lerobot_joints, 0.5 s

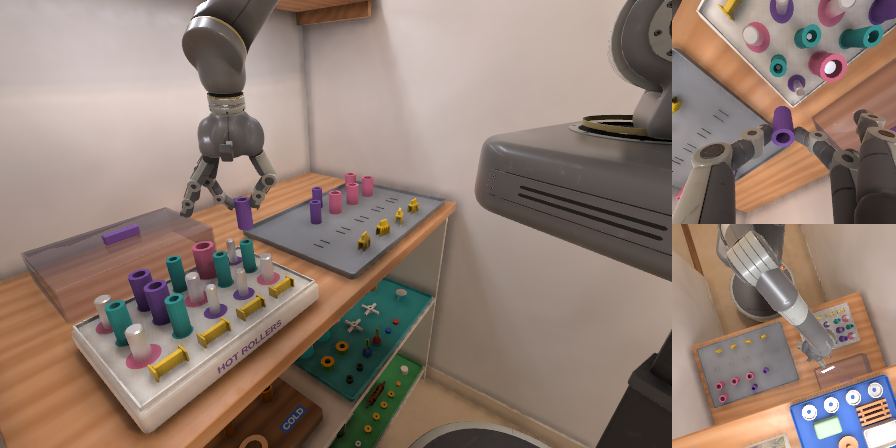R joints -26 41 20 100 -46 46 -13, 532 365 161, 18 -3 -98, 37 93 4, 24, tips 0 -26 175, 30 99 175, 0 21 178, -30 99 175. Torso joints 860. Base. Camera -97 494 392, 79 -44 -43, -49 -87 -2
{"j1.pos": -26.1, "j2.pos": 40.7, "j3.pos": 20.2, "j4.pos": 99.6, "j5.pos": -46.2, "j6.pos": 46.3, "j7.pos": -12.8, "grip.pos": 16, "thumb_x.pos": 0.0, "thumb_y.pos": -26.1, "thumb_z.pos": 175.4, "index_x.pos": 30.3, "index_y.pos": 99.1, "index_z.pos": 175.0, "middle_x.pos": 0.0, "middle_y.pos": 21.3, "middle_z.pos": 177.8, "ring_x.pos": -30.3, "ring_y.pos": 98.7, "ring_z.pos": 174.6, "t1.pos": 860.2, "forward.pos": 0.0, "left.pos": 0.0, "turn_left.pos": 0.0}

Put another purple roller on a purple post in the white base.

{"j1.pos": -30.8, "j2.pos": 41.0, "j3.pos": 20.6, "j4.pos": 97.3, "j5.pos": -46.3, "j6.pos": 49.6, "j7.pos": -10.4, "grip.pos": 6, "thumb_x.pos": 0.0, "thumb_y.pos": -13.5, "thumb_z.pos": 171.2, "index_x.pos": 30.3, "index_y.pos": 98.8, "index_z.pos": 175.2, "middle_x.pos": 0.0, "middle_y.pos": 1.7, "middle_z.pos": 170.3, "ring_x.pos": -30.3, "ring_y.pos": 94.1, "ring_z.pos": 176.8, "t1.pos": 860.3, "forward.pos": 0.2, "left.pos": 0.0, "turn_left.pos": 0.0}
